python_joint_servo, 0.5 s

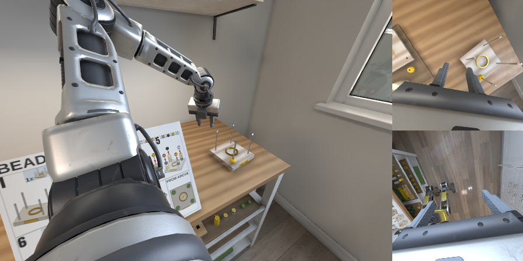R joints 6 138 21 91 -38 109 -163, 305 -352 446, 0 0 -100, 0 -100 0, 110. L joints 3 131 -26 109 -76 46 59, 372 537 193, 28 29 -91, 73 -68 0, 42. Torso joints 367. Base. Head 62 30. Camera 83 80 466, 41 77 -50, 88 -47 0
right.servo_j([0.106, 2.408, 0.358, 1.586, -0.668, 1.898, -2.851])
right.gripper.move(0.110)
left.servo_j([0.060, 2.295, -0.459, 1.909, -1.325, 0.809, 1.031])
left.gripper.move(0.042)
torso.move(0.367)
base.move(0.000, 0.000, 0.000)
head.move(1.080, 0.518)

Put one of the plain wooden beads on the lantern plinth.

right.servo_j([0.107, 2.409, 0.358, 1.587, -0.668, 1.898, -2.850])
left.servo_j([0.175, 2.323, -0.793, 1.826, -1.311, 0.755, 1.149])
head.move(1.078, 0.519)
